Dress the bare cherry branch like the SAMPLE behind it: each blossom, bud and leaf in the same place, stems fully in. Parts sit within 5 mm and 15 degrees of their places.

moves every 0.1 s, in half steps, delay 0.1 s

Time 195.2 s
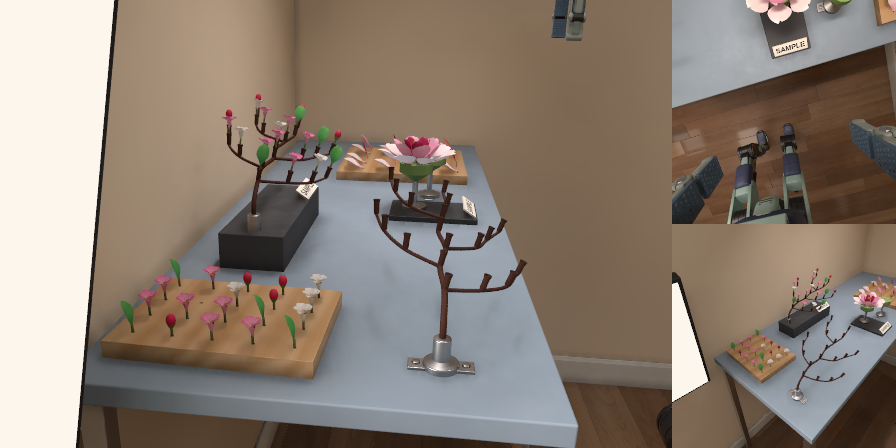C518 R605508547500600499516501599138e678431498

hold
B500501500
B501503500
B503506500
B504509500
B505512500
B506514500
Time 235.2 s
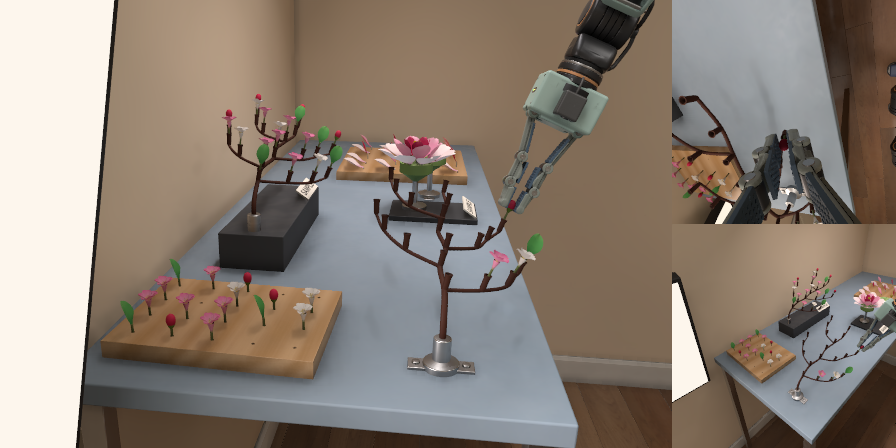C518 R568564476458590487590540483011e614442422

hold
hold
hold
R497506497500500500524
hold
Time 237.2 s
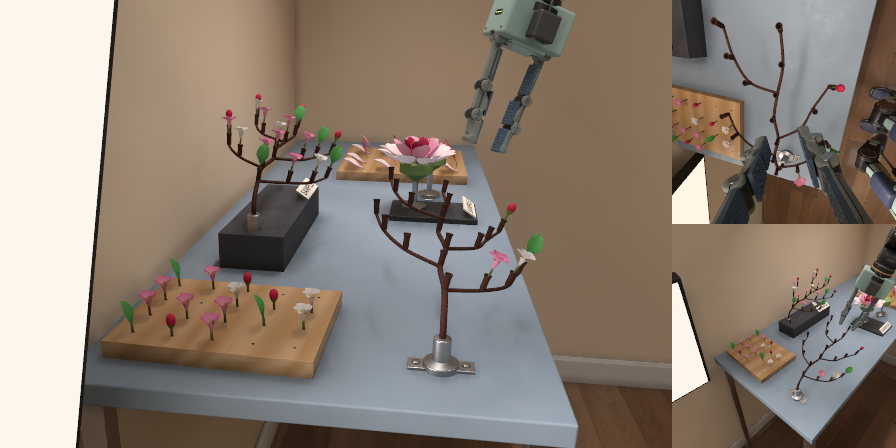C518 R546535463472595484590532530035e612435406

R405500454508464494500
R403508456511464494500e459518513
R403514456511464494500
R403520456510464496500
R405528457510464496500
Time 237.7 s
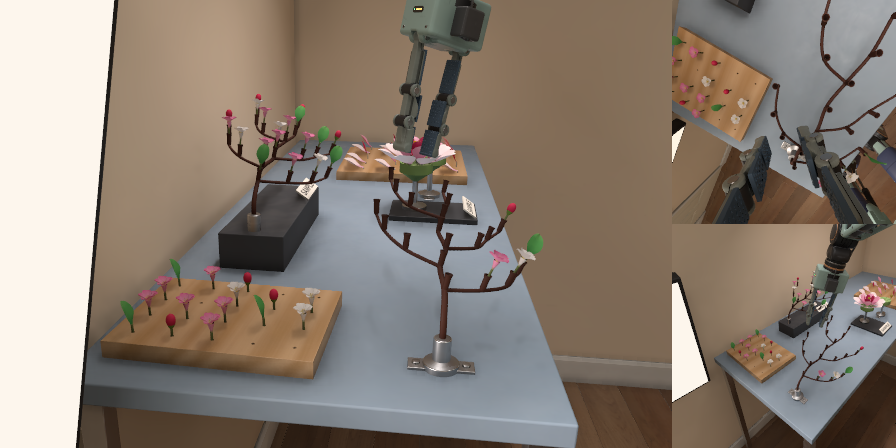C518 R520538451484597485575522562035e599441409

R408534457511464497500
R410538460513464496500
R412544461511464494500
R416550463510464496500
R419556466511464497500
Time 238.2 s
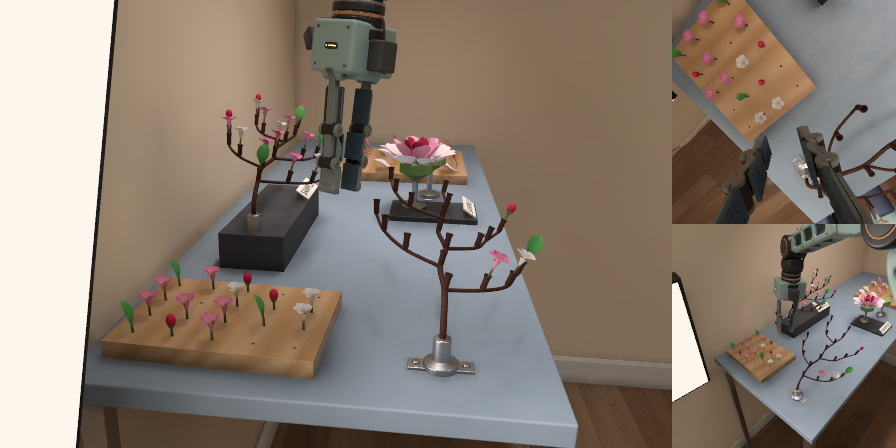C518 R498549441493599490553512584035e579453411

R423562467511464497500
R426570467511464494500
R435580472511466494500
R446584478511468497500
R466574486507478499500
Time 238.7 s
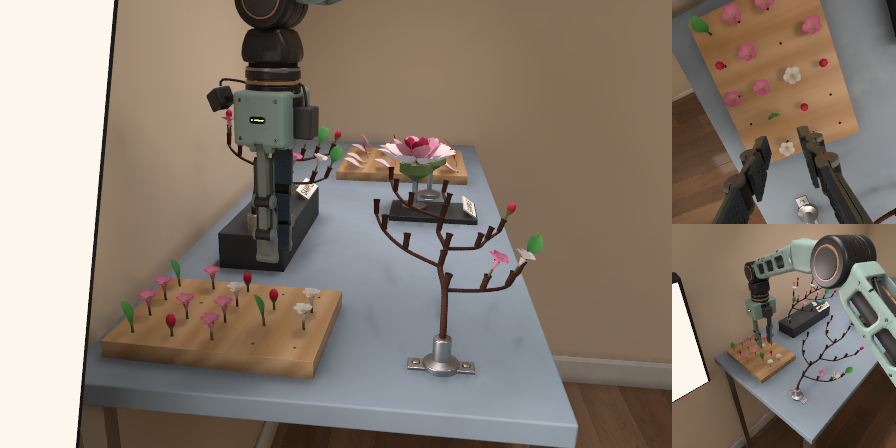C518 R479571432500600499521501598035e560473408

R482558493503490500500
R493532499501496501500
hold
hold
hold
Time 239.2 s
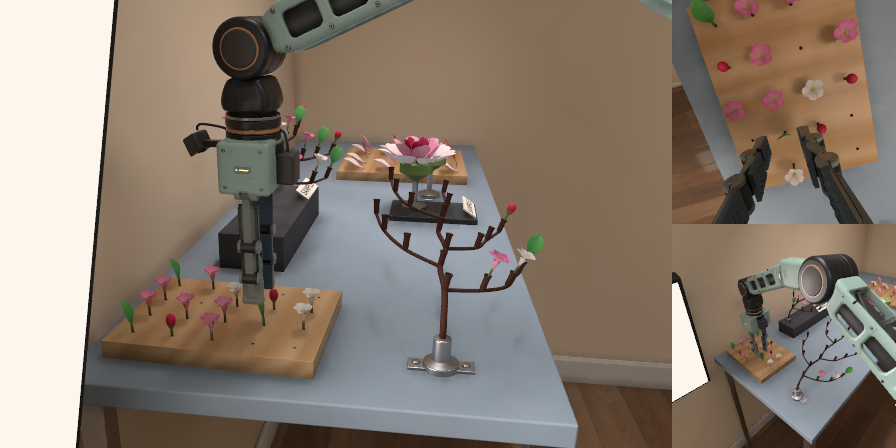C518 R477577432500600500518500598035e556478408

R499508501
R497518503
R497526503
R499530501
R500526500
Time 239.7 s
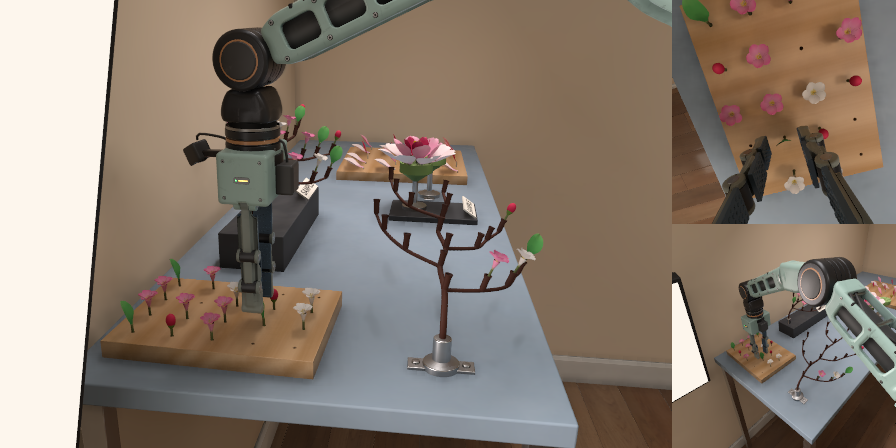C518 R477583432500600500518500598035e555481408

R500518500
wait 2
R500500500
hold
R500500500500500500483
hold
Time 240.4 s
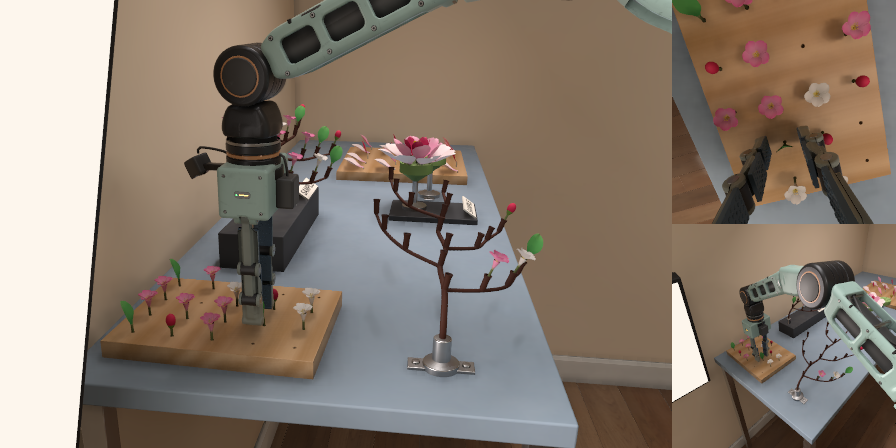C518 R477584432500600500518500598035e555481408

hold
hold
R500498500
R500480500
R500458500500502500500
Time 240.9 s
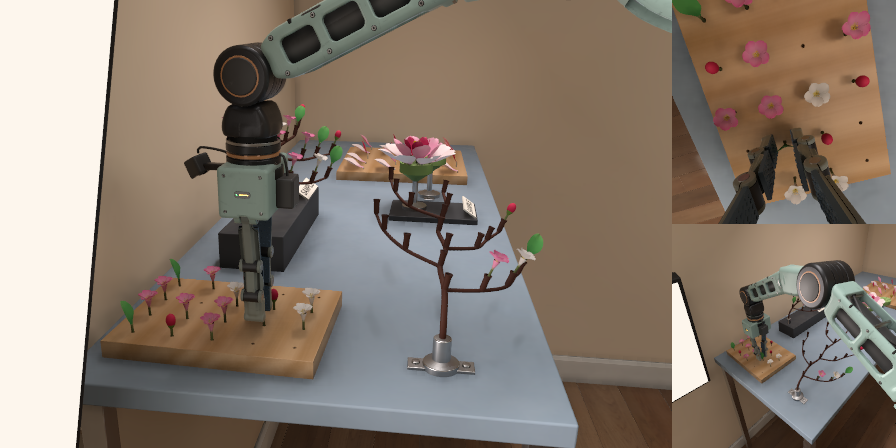C518 R477583432500600500518500598019e555481408

R504436501499506501500
R510422504497514503500
R524416507493524504500
R538418512490532504500
R554428519489534506500
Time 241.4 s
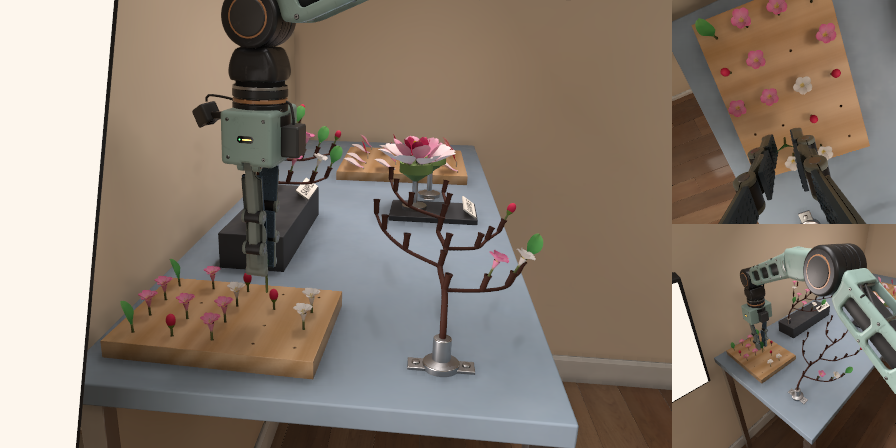C518 R481562434496600497534504594019e564467408

R568440522489536506500
R577452525490536504500
R582458525490536504500
R582462525490536504500
R585462524490536504500
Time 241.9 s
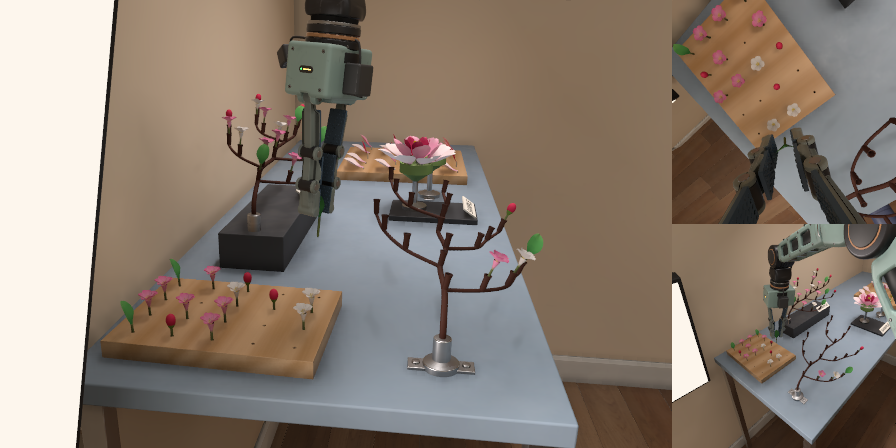C518 R500550440489599490560514578019e583449409

R585462524489536506500
R585464524489534506500
R584468526490534504500
R585472527490536504500
R585478527490536504500
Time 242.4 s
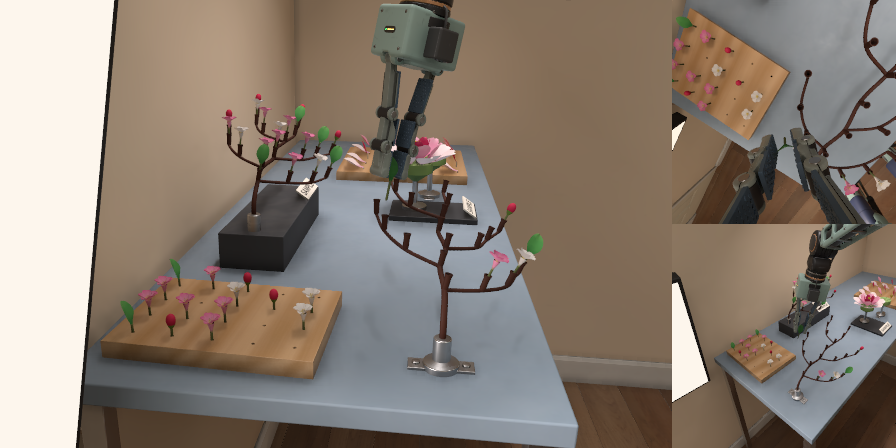C518 R523540446479597487582525552019e602437404

R588488533490536504500
R585502536490534504500
R581516537490534504500
R577532539490534504500
R573542540490534504500
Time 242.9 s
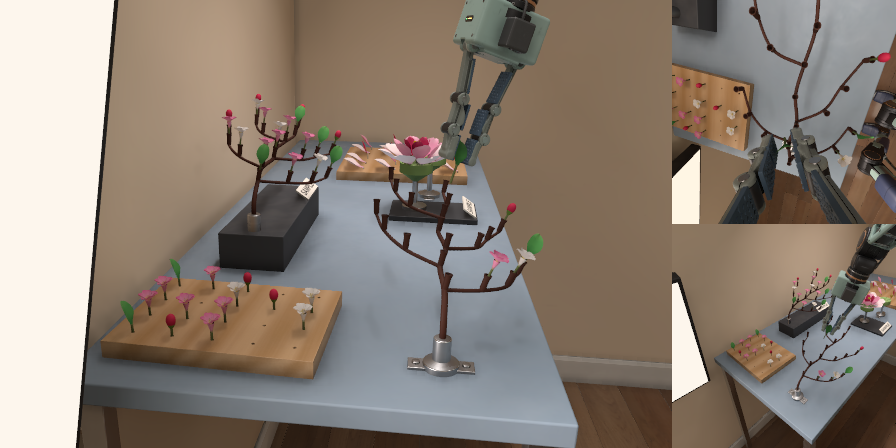C518 R548542457468594487593533516019e613434402

R568554544490536504500
R561558540490534504500
R547556532494522503500
R529544522499510501500
R514526511500504500500
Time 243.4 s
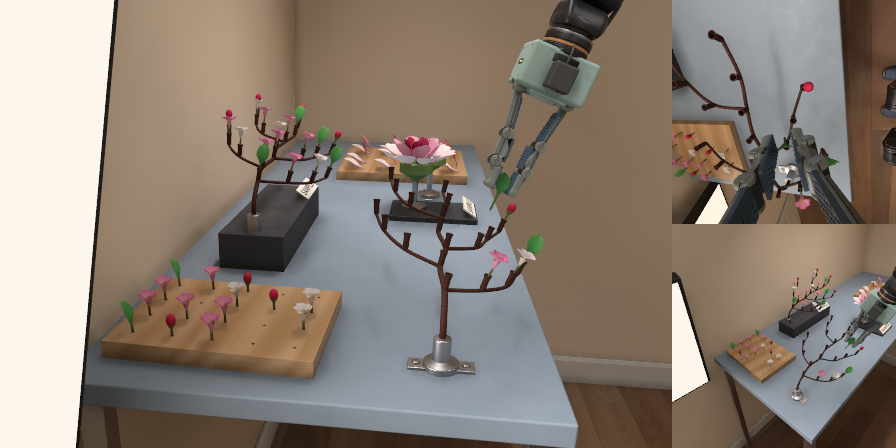C518 R562555466462592489592537491019e614436410

hold
hold
hold
hold
hold
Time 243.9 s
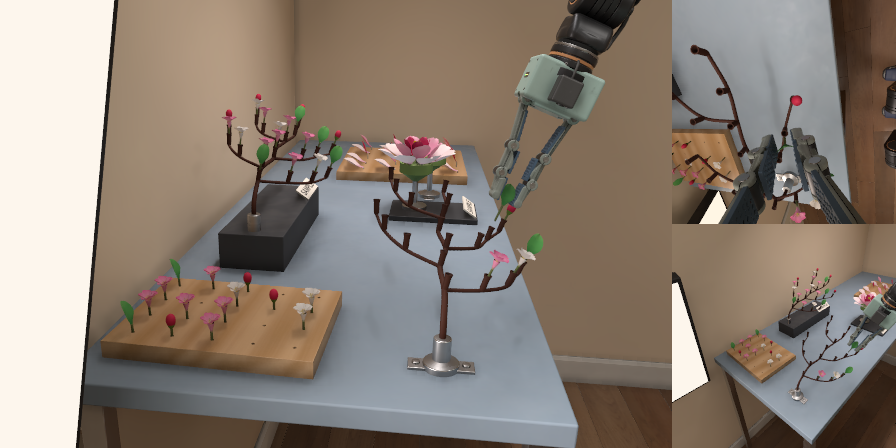C518 R563557467462592489592537490019e614437411

R496506499503502497500
R492512500507502496500
R490518499
R493524499
R493524499e497506517
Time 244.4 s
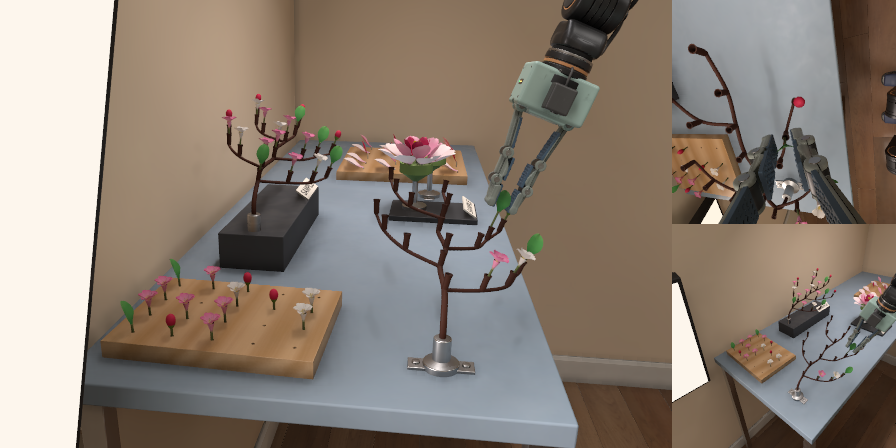C518 R561561466464593492593536491019e613437411

R493518499e500504514
R496510499
R499504499
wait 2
R499504499500500500516
hold
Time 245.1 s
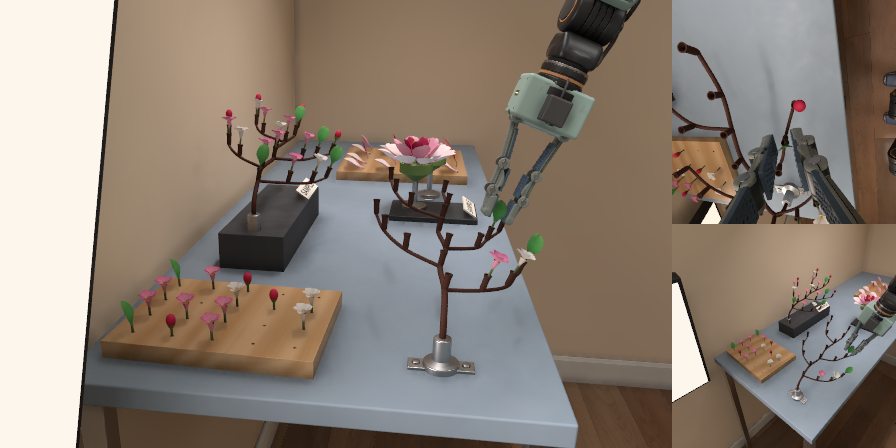C518 R561563466463593493593536491019e613438413

hold
hold
hold
R500498500
R504488501
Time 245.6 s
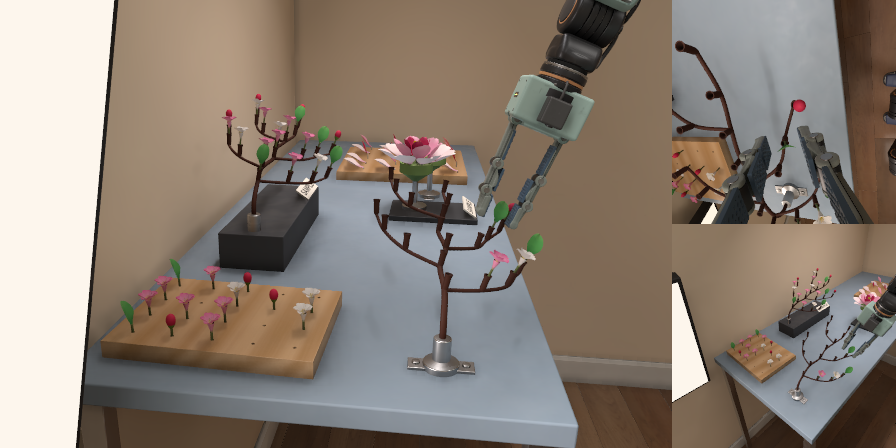C518 R560563466463593492593536491035e613438413

R511470503
R514450503
R513434501501496499500
R496422493503486497500
R470416482507474496500
